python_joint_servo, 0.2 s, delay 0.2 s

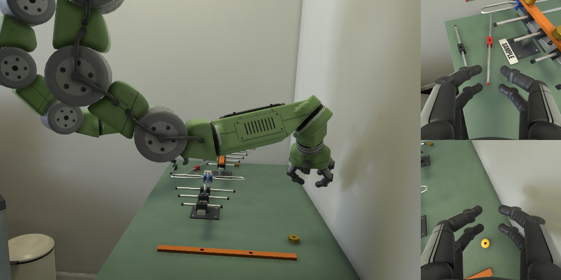R joints 30 -8 50 61 64 -91 61, 606 -333 176, 64 30 -70, 42 -91 0, 26, tips 18 -21 147, 18 21 147, -18 21 146, -18 -21 147. L joints -3 -16 46 62 -6 -62 140, 618 249 96, 64 28 -71, 40 -92 0, 29, tips 18 23 146, 18 -23 146, -18 -22 146, -18 22 146. Torso joints 804. Base. Camera -179 -788 444, 66 72 -20, 74 -67 4
right.servo_j([0.527, -0.147, 0.869, 1.071, 1.112, -1.582, 1.070])
right.gripper.move(0.026)
right.move_thumb(0.018, -0.021, 0.147)
right.move_index(0.018, 0.021, 0.147)
right.move_middle(-0.018, 0.021, 0.146)
right.move_ring(-0.018, -0.021, 0.147)
left.servo_j([-0.045, -0.279, 0.798, 1.088, -0.102, -1.076, 2.445])
left.gripper.move(0.029)
left.move_thumb(0.018, 0.023, 0.146)
left.move_index(0.018, -0.023, 0.146)
left.move_middle(-0.018, -0.022, 0.146)
left.move_ring(-0.018, 0.022, 0.146)
torso.move(0.804)
base.move(0.000, 0.000, 0.000)

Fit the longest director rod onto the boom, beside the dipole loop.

right.move_ring(-0.018, -0.021, 0.146)
left.servo_j([0.029, 0.006, 0.665, 0.857, -0.253, -1.108, 2.729])
left.gripper.move(0.030)
left.move_thumb(0.018, 0.022, 0.146)
